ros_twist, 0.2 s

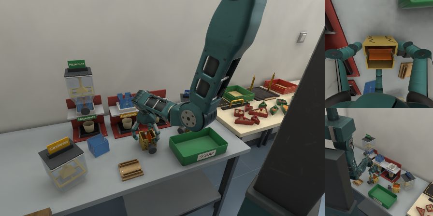R 432 -60 59, -2 -1 -100, -57 82 0, 90, tips 0 -53 152, 47 27 152, -46 26 152. Base. Camera -94 402 611, 60 -64 -49, -71 -70 4

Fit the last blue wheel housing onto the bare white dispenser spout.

twist: {linear: {x: 0.001, y: 0.000, z: 0.095}, angular: {x: 0.00, y: -0.04, z: 0.04}}
gripper: {position: 0.097}
thumb: {thumb_x: 0.000, thumb_y: -0.016, thumb_z: 0.000}
index: {index_x: 0.015, index_y: 0.006, index_z: 0.000}
middle: {middle_x: -0.014, middle_y: 0.008, middle_z: 0.000}
cmd_vel: {linear: {x: 0.000, y: 0.000}, angular: {z: 0.00}}
